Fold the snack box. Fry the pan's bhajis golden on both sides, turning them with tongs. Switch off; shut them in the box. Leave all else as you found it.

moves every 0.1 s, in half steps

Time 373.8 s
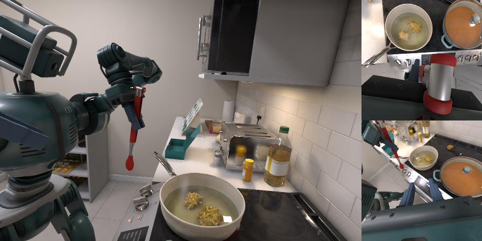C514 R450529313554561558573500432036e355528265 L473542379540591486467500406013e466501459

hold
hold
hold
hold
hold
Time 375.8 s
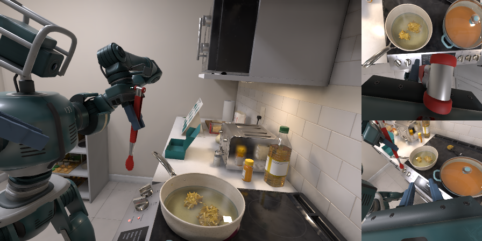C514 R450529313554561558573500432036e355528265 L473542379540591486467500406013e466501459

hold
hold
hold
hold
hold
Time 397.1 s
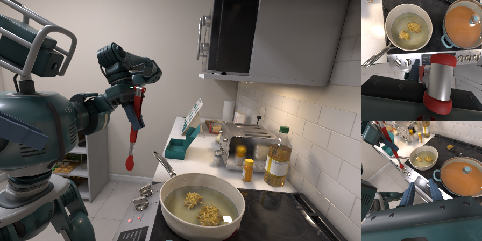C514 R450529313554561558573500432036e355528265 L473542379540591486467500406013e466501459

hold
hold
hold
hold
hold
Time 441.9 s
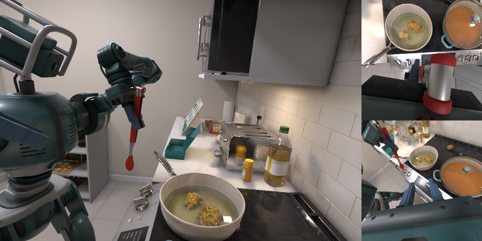C514 R450529313554561558573500432036e355528265 L473542379540591486467500406013e466501459

hold
hold
hold
hold
hold
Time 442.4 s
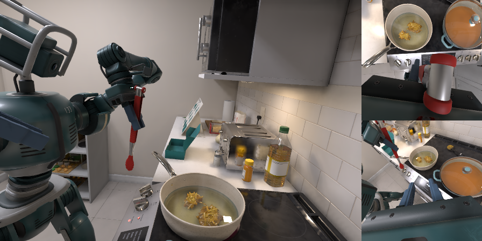C514 R450529313554561558573500432036e355528265 L473542379540591486467500406013e466501459

hold
hold
hold
hold
hold
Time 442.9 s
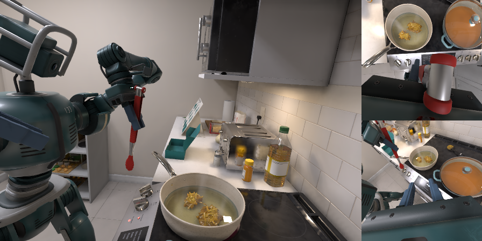C514 R450529313554561558573500432036e355528265 L473542379540591486467500406013e466501459

hold
hold
hold
hold
hold
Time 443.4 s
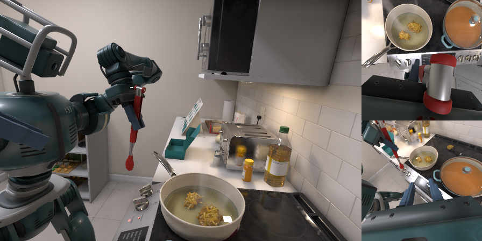C514 R450529313554561558573500432036e355528265 L473542379540591486467500406013e466501459

hold
hold
hold
hold
hold
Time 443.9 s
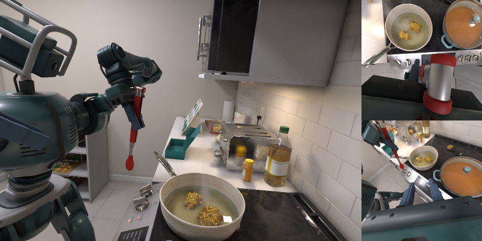C514 R450529313554561558573500432036e355528265 L473542379540591486467500406013e466501459

hold
hold
hold
hold
hold
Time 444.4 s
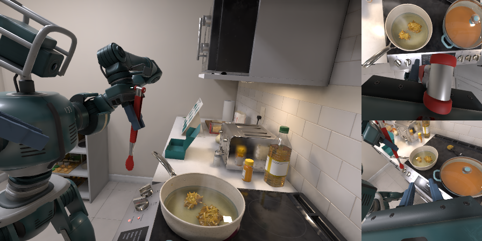C514 R450529313554561558573500432036e355528265 L473542379540591486467500406013e466501459

hold
hold
hold
hold
hold
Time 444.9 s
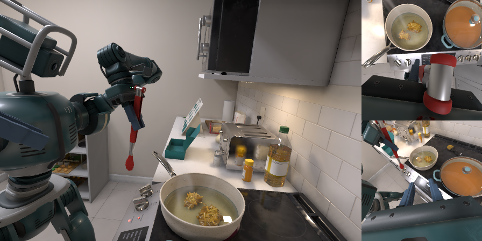C514 R450529313554561558573500432036e355528265 L473542379540591486467500406013e466501459

hold
hold
hold
hold
hold
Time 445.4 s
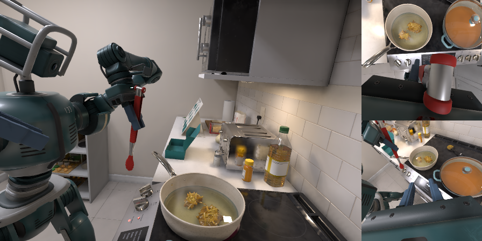C514 R450529313554561558573500432036e355528265 L473542379540591486467500406013e466501459

hold
hold
hold
hold
hold
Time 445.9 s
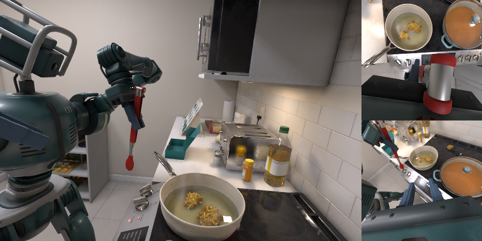C514 R450529313554561558573500432036e355528265 L473542379540591486467500406013e466501459

hold
hold
hold
hold
hold
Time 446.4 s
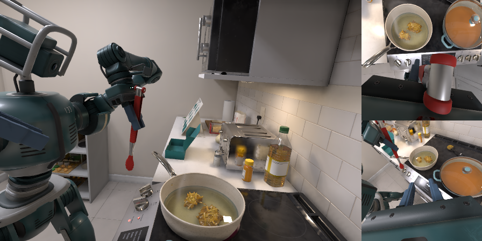C514 R450529313554561558573500432036e355528265 L473542379540591486467500406013e466501459

hold
hold
hold
hold
hold
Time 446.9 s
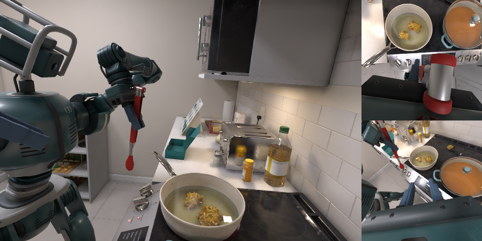C514 R450529313554561558573500432036e355528265 L473542379540591486467500406013e466501459

hold
hold
hold
hold
hold
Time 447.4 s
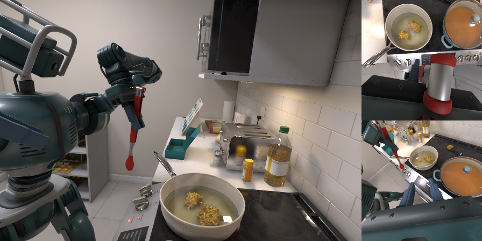C514 R450529313554561558573500432036e355528265 L473542379540591486467500406013e466501459

hold
hold
hold
hold
hold
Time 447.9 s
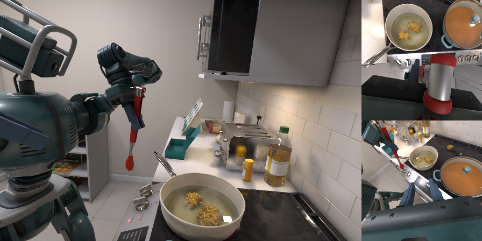C514 R450529313554561558573500432036e355528265 L473542379540591486467500406013e466501459

hold
hold
hold
hold
hold
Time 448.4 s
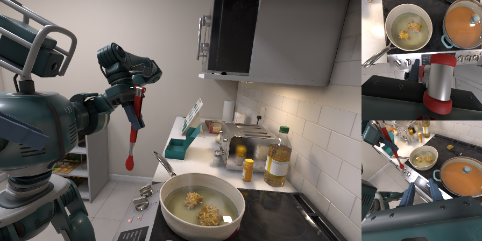C514 R450529313554561558573500432036e355528265 L473542379540591486467500406013e466501459

hold
hold
hold
hold
hold
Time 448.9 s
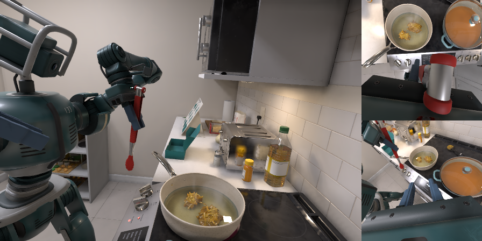C514 R450529313554561558573500432036e355528265 L473542379540591486467500406013e466501459

hold
hold
hold
hold
hold
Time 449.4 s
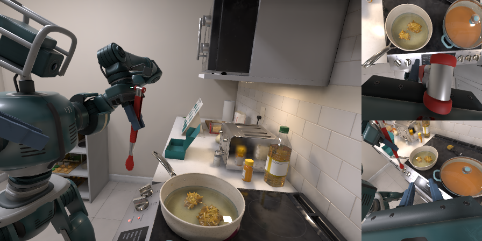C514 R450529313554561558573500432036e355528265 L473542379540591486467500406013e466501459

hold
hold
hold
hold
hold
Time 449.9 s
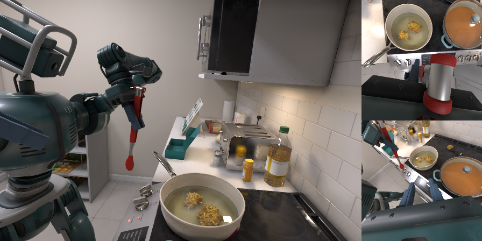C514 R450529313554561558573500432036e355528265 L473542379540591486467500406013e466501459

hold
hold
hold
hold
hold
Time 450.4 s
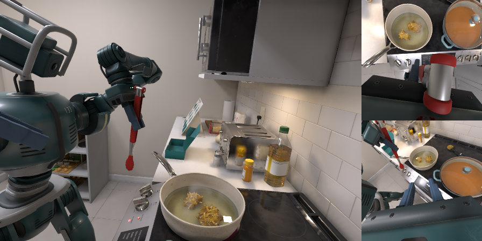C514 R450529313554561558573500432036e355528265 L473542379540591486467500406013e466501459

hold
hold
hold
hold
hold
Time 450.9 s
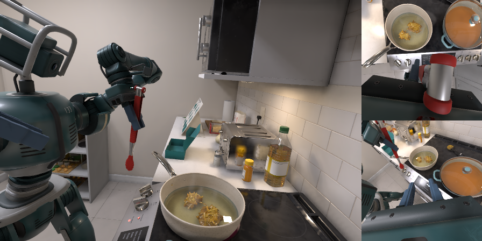C514 R450529313554561558573500432036e355528265 L473542379540591486467500406013e466501459

hold
hold
hold
hold
hold
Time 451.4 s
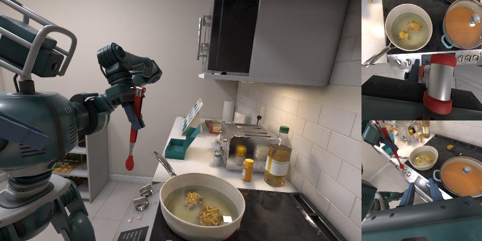C514 R450529313554561558573500432036e355528265 L473542379540591486467500406013e466501459

hold
hold
hold
hold
hold
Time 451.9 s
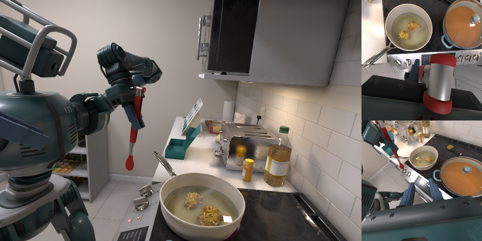C514 R450529313554561558573500432036e355528265 L473542379540591486467500406013e466501459

hold
hold
hold
hold
hold
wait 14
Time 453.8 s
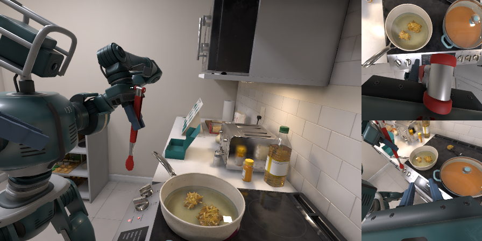C514 R450529313554561558573500432036e355528265 L473542379540591486467500406013e466501459

hold
hold
hold
hold
hold
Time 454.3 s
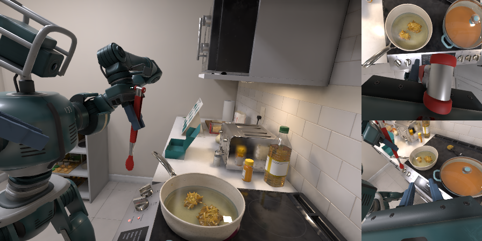C514 R450529313554561558573500432036e355528265 L473542379540591486467500406013e466501459

hold
hold
hold
hold
hold
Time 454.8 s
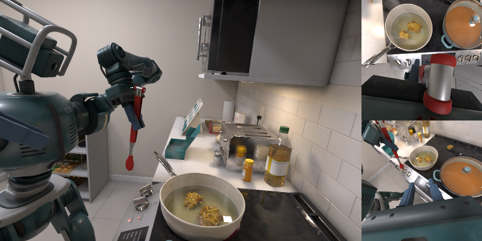C514 R450529313554561558573500432036e355528265 L473542379540591486467500406013e466501459

hold
hold
hold
hold
hold
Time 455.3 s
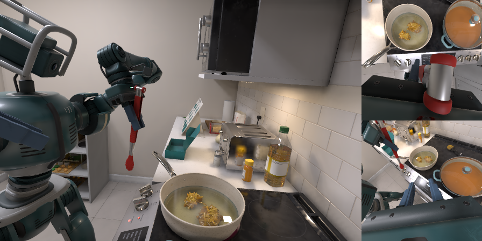C514 R450529313554561558573500432036e355528265 L473542379540591486467500406013e466501459

hold
hold
hold
hold
hold
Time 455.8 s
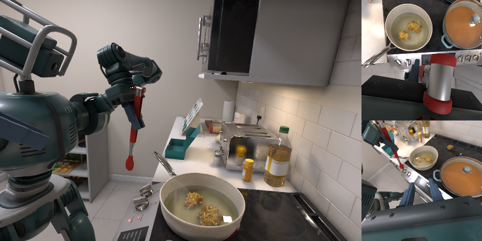C514 R450529313554561558573500432036e355528265 L473542379540591486467500406013e466501459

hold
hold
hold
hold
hold
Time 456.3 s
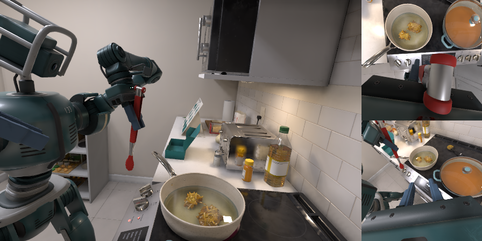C514 R450529313554561558573500432036e355528265 L473542379540591486467500406013e466501459

hold
hold
hold
hold
hold
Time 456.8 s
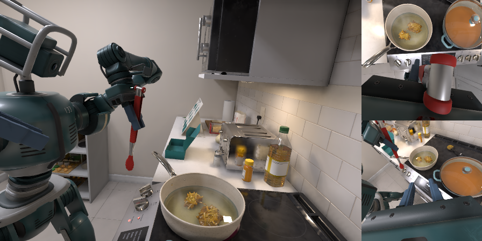C514 R450529313554561558573500432036e355528265 L473542379540591486467500406013e466501459

hold
hold
hold
hold
hold
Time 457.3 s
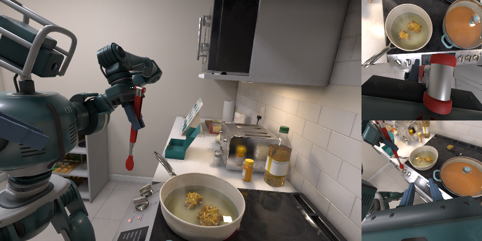C514 R450529313554561558573500432036e355528265 L473542379540591486467500406013e466501459

hold
hold
hold
hold
hold
